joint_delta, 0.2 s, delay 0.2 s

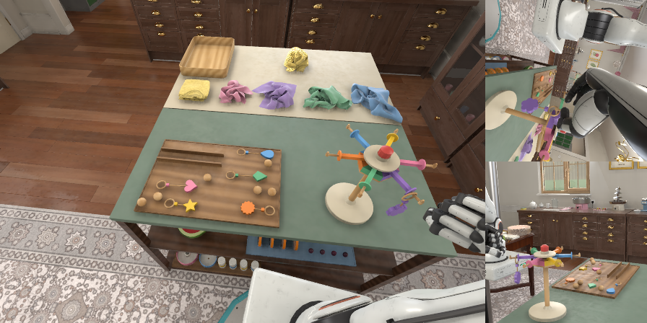R joints 62 22 107 -16 143 84, 390 -206 1067, 69 56 -45, -62 79 4, 4, tips 25 48 154, 25 85 157, 9 62 105, -14 57 94, -30 56 85. Torso joints 523. Base. Camera 14 173 1588, 60 15 -79, 25 -97 0

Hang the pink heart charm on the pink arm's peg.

R485495497507484538497t500501500i501499500m500500500r500500500l500500501 B500500500
